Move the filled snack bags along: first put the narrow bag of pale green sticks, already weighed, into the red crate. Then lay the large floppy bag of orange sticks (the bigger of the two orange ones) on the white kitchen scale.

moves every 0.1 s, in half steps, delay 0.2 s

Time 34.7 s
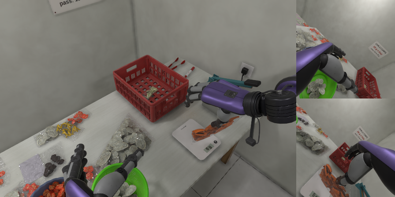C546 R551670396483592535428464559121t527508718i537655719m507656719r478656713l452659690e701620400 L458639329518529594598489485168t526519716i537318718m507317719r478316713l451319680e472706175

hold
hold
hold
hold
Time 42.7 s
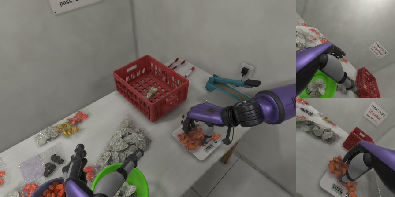C546 R546714398485599505431486571076t519513722i536614718m507617719r478614712l452617691e702635396 L458638329518528594598489485168t526519716i537318718m507317719r478316713l451319680e472706175

hold
Rm500501500
Rt497477495
Rt498478495
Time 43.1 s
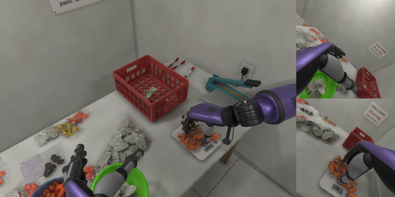C546 R546715398485599504431487571085t518505721i536615718m507617719r478613712l452617691e702635396 L458638329518528594598489485168t526519716i537318718m507317719r478316713l451319680e472706175

hold
hold
hold
hold
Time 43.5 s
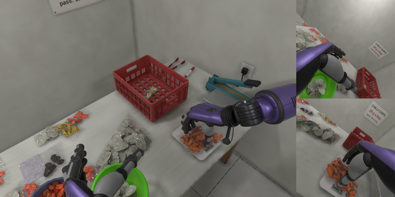C546 R546715398486599504431487571096t516496719i536617719m507617719r478613712l452617691e702635396 L458639329518529594598489485168t526519716i537318718m507317719r478316713l451319680e472706175

hold
R504508496
hold
hold
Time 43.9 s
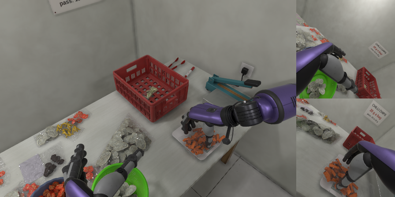C546 R546715397486599504431488571101t516490718i536618719m507618719r478614712l452617691e702635396 L458638329518528594598489485168t526519716i537318718m507317719r478316713l451319680e472706175

hold
hold
hold
hold
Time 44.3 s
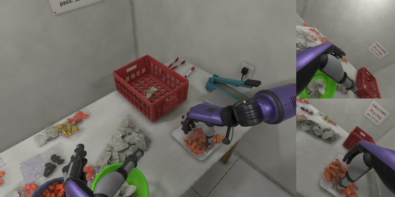C546 R546715397486599504431488571101t516490718i536618719m507618719r478614712l452617691e702635396 L458638329518528594598489485168t526519716i537318718m507317719r478316713l451319680e472706175

hold
hold
hold
hold
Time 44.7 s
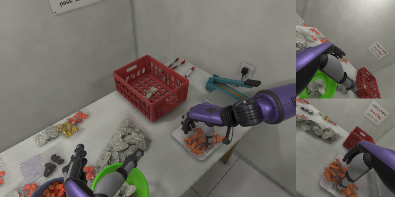C546 R546715397486599504431488571102t516490718i536618719m507618719r478614712l452617691e702635396 L458638329518528594598489485168t526519716i537318718m507317719r478316713l451319680e472706175

hold
hold
hold
hold
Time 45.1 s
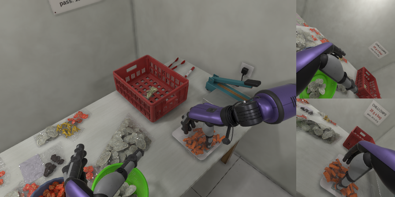C546 R546715397486599504431488571102t516490717i536618719m507618719r478614712l452617691e702635396 L458638329518529594598489485168t526519716i537318718m507317719r478316713l451319680e472706175

hold
hold
hold
hold
hold
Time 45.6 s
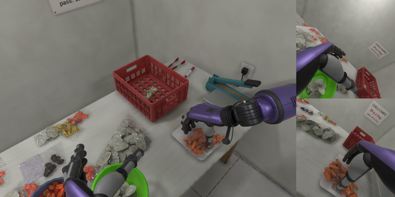C546 R546715397486599504431488571102t516490717i536618719m507618719r478614712l452617691e702635396 L458638329518529594598489485168t526519716i537318718m507317719r478316713l451319680e472706175

hold
hold
hold
hold
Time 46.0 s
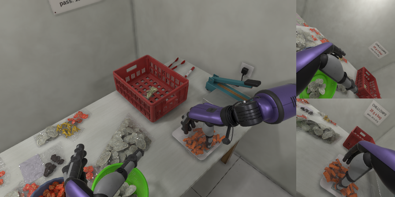C546 R546715397486599504431488571102t516490717i536618719m507618719r478614712l452617691e702634396 L458638329518529594598489485168t526519716i537318718m507317719r478316713l451319680e472706175

hold
hold
hold
hold
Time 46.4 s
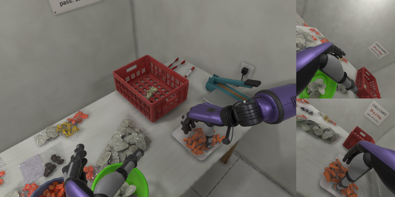C546 R546715397486599504431488571102t516490717i536618719m507618719r478614712l452617691e702634396 L458638329518529594598489485168t526519716i537318718m507317719r478316713l451319680e472706175

R503496497
R501482499
R499470501
R497462503
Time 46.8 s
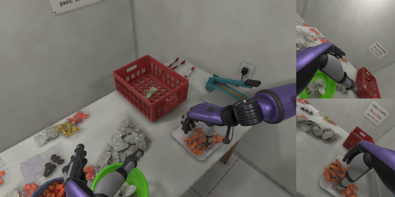C546 R546713398486599504431488571103t516489717i536618719m507618719r478614712l452617691e702634396 L458639329518528594598489485168t526519716i537318718m507317719r478316713l451319680e472706175

R496456504t500496499e483482509
R496458504
R497474503
hold
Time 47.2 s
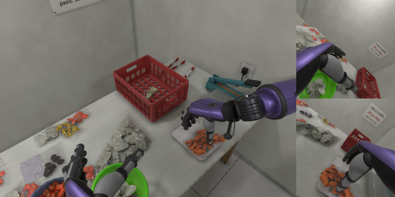C546 R545705399485599505431486571108t516484716i536618719m507618719r478614712l452617691e702630397 L458638329518528594598489485168t526519716i537318718m507317719r478316713l451319680e472706175

R501500499
hold
hold
hold
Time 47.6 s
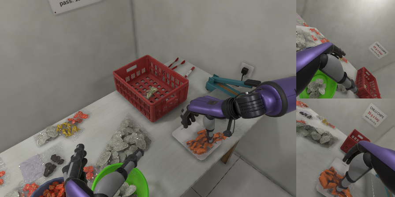C546 R545704399485599504431487571108t516483716i536618719m507618719r478614712l452617691e702630397 L458638329518528594598489485168t526519716i537318718m507317719r478316713l451319680e472706175

hold
hold
hold
hold
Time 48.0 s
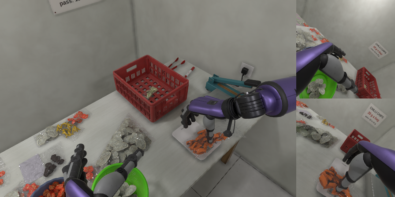C546 R545704399485599504431487571108t516483716i536618719m507618719r478614712l452617691e702630397 L458638329518529594598489485168t526519716i537318718m507317719r478316713l451319680e472706175

hold
hold
hold
hold
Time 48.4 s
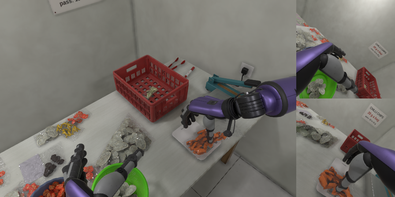C546 R545704399485599504431487571108t516483716i536618719m507618719r478614712l452617691e702630397 L458638329518529594598489485168t526519716i537318718m507317719r478316713l451319680e472706175

hold
hold
hold
hold
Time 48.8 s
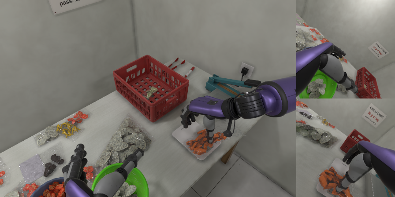C546 R545704399485599504431487571108t516483716i536618719m507618719r478614712l452617691e702630397 L458638329518529594598489485168t526519716i537318718m507317719r478316713l451319680e472706175

hold
hold
hold
hold
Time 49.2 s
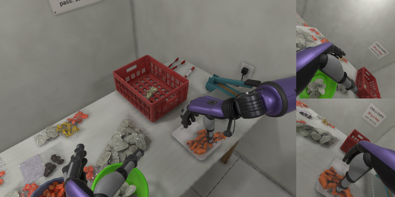C546 R545704399485599504431487571108t516483716i536618719m507618719r478614712l452617691e702630397 L458638329518529594598489485168t526519716i537318718m507317719r478316713l451319680e472706175

hold
Lt501500500i500499500
Lt535478504i501488495m500493499r500498500
Lt587428491i505461480m500475495r498484495l498496498
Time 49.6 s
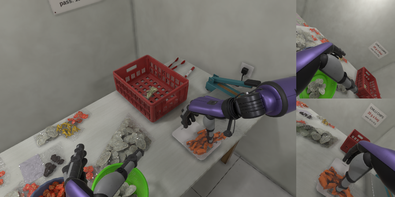C546 R545704399485599504431487571108t516483716i536618719m507618719r478614712l452617691e702630397 L458638329518529594598489485168t526518716i537318718m507317719r478316713l451319680e472706175

Lt599378459i508444465m500449487r496472489l491486490
Lt552353426i508446457m501437472r493447470l484473478
Lt486377427m501448467r494451467l484473475
Lt462431458i502485484m501479483r497477482l489480480
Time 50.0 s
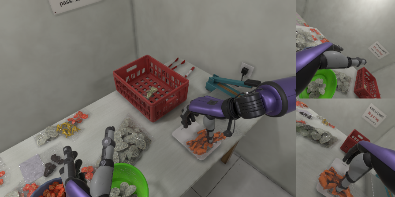C546 R545704399485599504431487571109t516483716i536618719m507618719r478614712l452617691e702630397 L458638329517528594598488486101t640391674i544265687m507261704r474280698l442307672e473707176

Lt472474486i501493491m500488488r498487487l494491490
Lt486492498l497495494
L504498498500502503500i501495493l499500499
R499500501 L514498502497508506500l500500499
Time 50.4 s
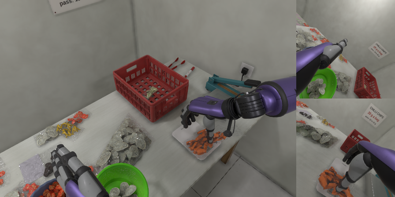C546 R545704399485599504431487571109t516483716i536618719m507618719r478614712l452617691e702630397 L458639329518528594598488485051t601321632i546254676m508232680r469247672l431289655e472706175

R496500507503500500500 L523502508495516512500t501500499l499494493
R494502516504502501500 L532510513492522517500t502500498l498492490
R492502517504502501500 L535516513491526519500t500499498
R490502520506502503500 L536518511491530522500t498499499l500501500
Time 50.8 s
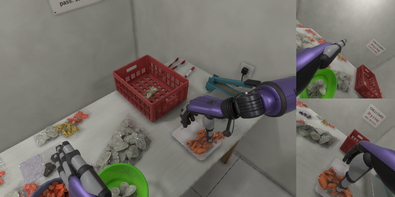C546 R544705401485599506431485571109t516482715i536618719m507618719r478614712l452617691e701630397 L463640331525534591597496475050t599319631i546254676m508231679r469246671l431288653e467703172

R490504523506504503500 L536520511491530522500t498499500l500501501e438456470
R490506523506504503500 L533520511491530522500l499495493
R490504523507502504500 L530520511491530522500
R491502519506502503500 L529518510491528522500
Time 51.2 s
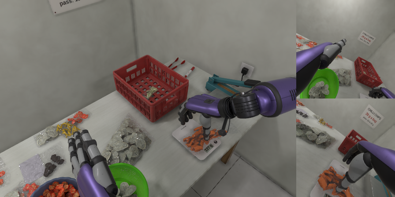C546 R542706406484598509433482572109t516482715i536618719m507618719r478614712l452617691e699632397 L472646334537545581589509454049t597318630i546254676m508231678r469246671l431291657e455695166

R493500513506502503500 L529518510490528520500
R495500509 L527518512491528522500
R497500506 L527518512491528522500
R500500503501500501500 L526518510492528520500
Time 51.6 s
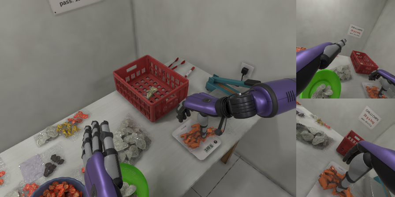C546 R540706410483598513434479572109t516482715i536618719m507618719r478614712l452617691e698633397 L478651336546558567574518435049t597318630i546254676m508231678r469246670l431289655e443684165

L526516510492526520500
L525518512491526522500
L527518512491526522500
L529518513492528520500
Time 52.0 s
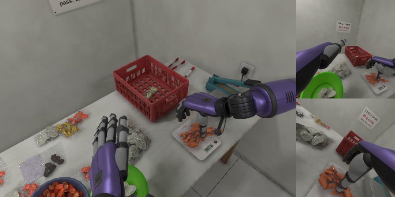C546 R540706411482598513434478572109t516482715i536618719m507618719r478614712l452617691e698633397 L485658339548572550551523417049t597318630i546254676m508231678r469246670l431289655e434673169

L527518512492526520500
L526518513494526521500
L529518513492526523500
L529520513491526522500
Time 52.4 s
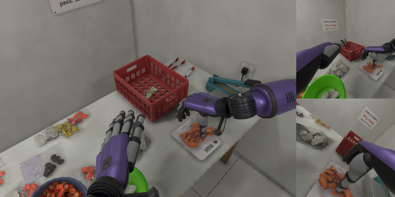C546 R540706411482598513434478572109t516482715i536618719m507618719r478614712l452617691e698634397 L490663340546581535530523408049t597318630i546254676m508231678r469246670l431289655e429664178

L529522513491526522500
L529524513494526521500
L530522514494526521500
L530524514492526523500
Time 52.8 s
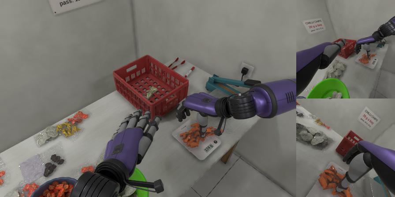C546 R540707411482598513434478572109t516482715i536618719m507618719r478614712l452617691e698634397 L495669343538590519505519402049t597318630i546254676m508231678r469246671l431289655e427658191

L532524513492528523500
L533526511494528521500
L532528513494526521500
L532532513492526523500
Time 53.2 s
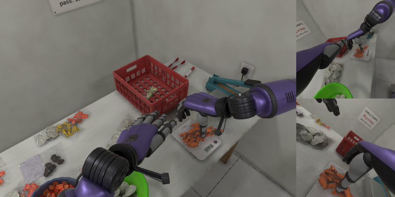C546 R540707411483598513434478572109t516482715i536618719m507618719r478614712l452617691e698634397 L501675345525597505481510402049t597318630i546254676m508231678r469246670l431289655e427652205

L533532514492526523500
L533534514494526521500
L533536511494528521500
L533540511494528521500
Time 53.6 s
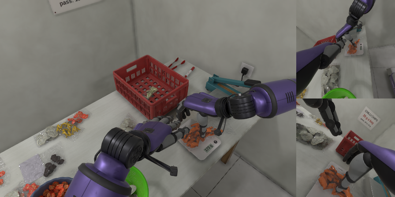C546 R540707411483598513434478572109t516482715i536618719m507618719r478614712l452617691e698634397 L506683347509599494459498409049t597318630i546254676m508231678r469246670l431289654e431647220

L536548514495524520500
L540568518498516514500
L542584519502508507500e535532527
L538592518
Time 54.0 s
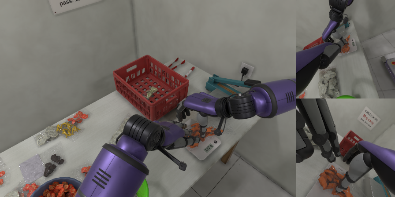C546 R540706411483598513434478572109t516482715i536618719m507618719r478614712l452617691e698634397 L513695350493599487444485418049t597318630i546254676m508231678r469246670l431289655e438645233

L532584516506498500500
R501498499 L522570509
L514552508
L509538505
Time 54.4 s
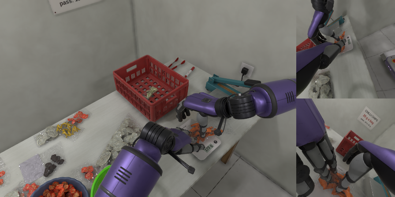C546 R540707411483598513434478572109t516482715i536618719m507618719r478614712l452617691e698633397 L519713354491599486444484419049t597318630i546254676m508231678r469246670l431289655e445652236

L506530503i501494492
L504526501i501494491m500501500
L503522500i501493490
Li501493489
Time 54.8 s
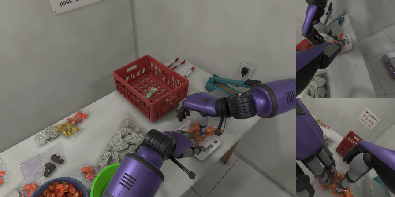C546 R540706411482598513434478572110t516482715i536618719m507618719r478614712l452617691e698633397 L520719356493599490444488418050t597318630i546252674m507231678r469246670l431289655e446657234

L501508499i501496492r500501500
Li501495490m501501502
Li501495489
hold
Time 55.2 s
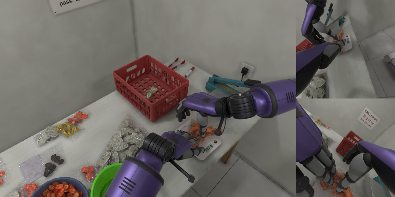C546 R540706411482598513434478572109t516482715i536618719m507618719r478614712l452617691e698633397 L520721356494599492444490418052t597318630i547247666m507231677r469247670l431289655e446658232

Li500498496
Li500502505m501502502
Li499504508
Lr499500501
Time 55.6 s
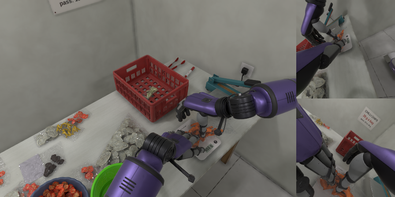C546 R540706411482598513434478572109t516482715i536618719m507618719r478614712l452617691e698633397 L520721356494599491444489418054t597318630i548243659m507231678r469247670l431289655e446658232

Li499505507
Li500504506
Li500504506
L500506497i500504505m501500501
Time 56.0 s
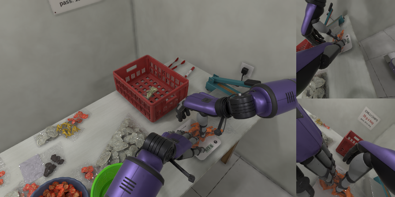C546 R540706411482598513434478572110t516482715i536618719m507618719r478614712l452617691e698633397 L521721356494599492444489418052t597318630i547248668m507232679r469246671l431289655e446658232

L500512497
L498520496
L497524494i499502503
L497526494m501501501r500501501
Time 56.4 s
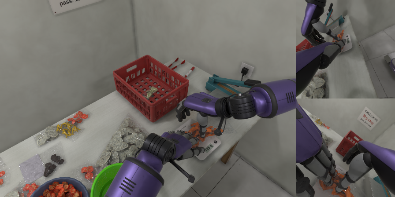C546 R540706411482598513434478572110t517482715i536618719m507618719r478614712l452617691e698633397 L521722356494600492444490418052t597318630i547249669m508231679r469246671l431289655e446659232

R501492499 L497522494r500501501
R503484500 L497520494i500504504m501502501
R503474500e488488508
R503468500e486484509 Lm501502502
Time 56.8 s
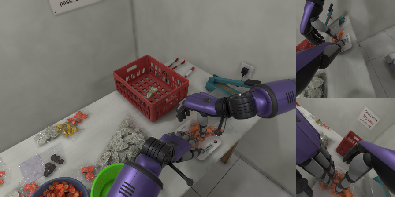C546 R540705411482597514434478572109t517482716i536618719m507618719r478614712l452617691e698633397 L520724356495600494443492418052t597318630i547248669m508231677r469246670l431289655e445661229

R504462501 Li500504505
R506460500 Li500505505
R506460500 Li500506506m501503503
R506458500 Li500506507m501503504
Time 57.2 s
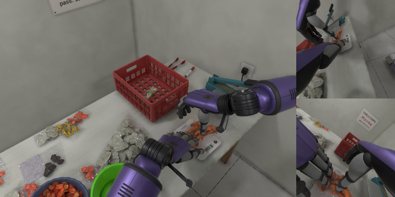C546 R540699411481597514435477572107t519485716i536618719m507618719r478614712l452617691e699630398 L520724356496600495444493418053t597318630i547247667m508230677r469246670l431289655e445661229

R506456500 Li500506507m501504504
R506456500 Lm500505506
R506458500e478478509 Li499506506
R506458500e479474511 Li499506506m499507508
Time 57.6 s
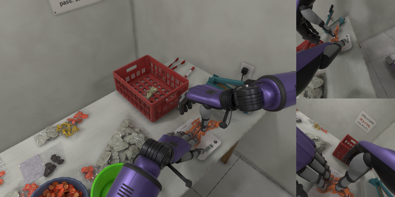C546 R541691411480597515435475572105t519486717i536618719m507618719r478614712l452617691e701627398 L521724356497600495443494418053t597318630i547249669m509229674r469247671l431289655e445661229

R507456498e476474511 L497518494m498508510
R507456498 Li498507508m498509511r500500499
R506464500 Lm498509511
R504470501 Li496509511m499510511r500499499
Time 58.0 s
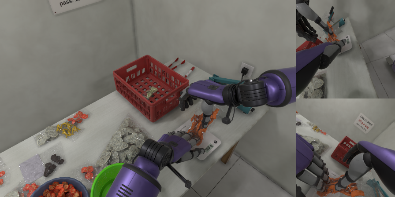C546 R541684411479596516435474572105t521487717i536618719m507618719r478614712l452617691e702624399 L521723357498600497442496419054t597318630i549247666m508229675r469247671l431289655e445662228

Li496510512m499510511
Li496512514
R503486503 Li496513514m500510510
Li495513515m500510511
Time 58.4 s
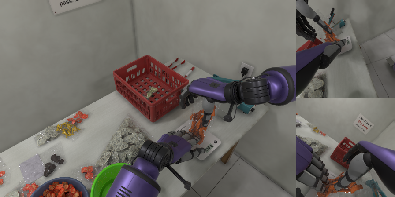C546 R541682411478596516436473572105t523486717i536618719m507618719r478614712l452617691e702623399 L521723357499600498442498419054t597318630i548246665m507231677r469246670l431289655e444662227

R504486501 Li495513515
Li495513515
Li495513513
Li497505504m501506506
